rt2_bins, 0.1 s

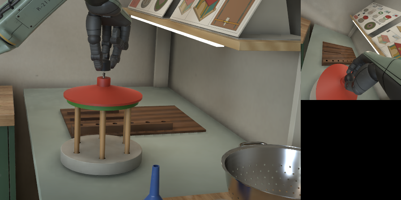R 499 -190 249, 0 0 -100, 89 46 0, 23, tips 19 34 149, 31 75 150, 8 77 149, -13 52 68. Base. Camera -92 -1070 436, 62 74 -25, 77 -63 5

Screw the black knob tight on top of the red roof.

0 128 129 126 128 128 128 237 128 128 128 128 128 128 128 128 128 128 128 128 128 128 128
